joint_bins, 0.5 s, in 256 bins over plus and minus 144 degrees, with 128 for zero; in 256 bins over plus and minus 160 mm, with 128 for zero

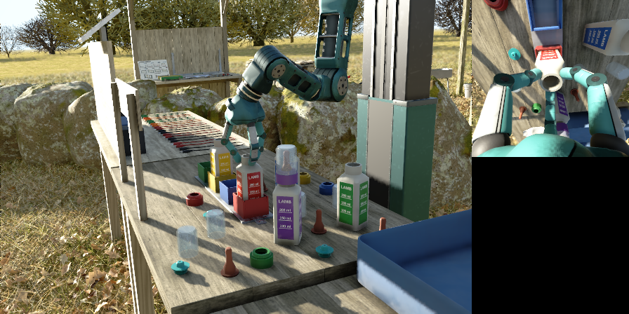R joints -26 4 111 -34 -94 -130, 407 90 956, -4 -3 -100, -83 56 2, 35, tips 0 -25 152, 24 14 152, -22 13 152. Torso joints 812. Base. Camera 813 1099 1250, -33 -91 -26, -93 36 -5

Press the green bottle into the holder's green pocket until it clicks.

119 126 140 128 120 121 106 128 116 128 137 133 129 118 133 128 128 128 128 128
